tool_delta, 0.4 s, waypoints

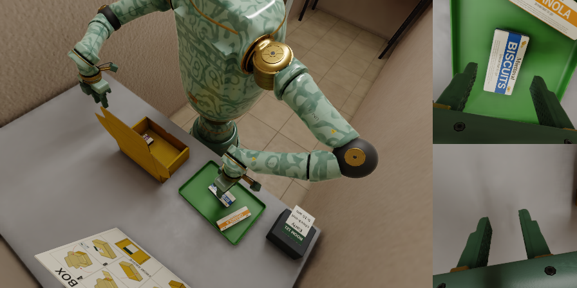R -389 741 652, -3 100 -4, 82 1 -57, 34. L 112 793 329, -1 100 0, -72 -1 -69, 64. Base. Camera 876, 8 84 54, 100 -9 0

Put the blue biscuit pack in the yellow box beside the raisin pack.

R500500500 L487502565 B500500500
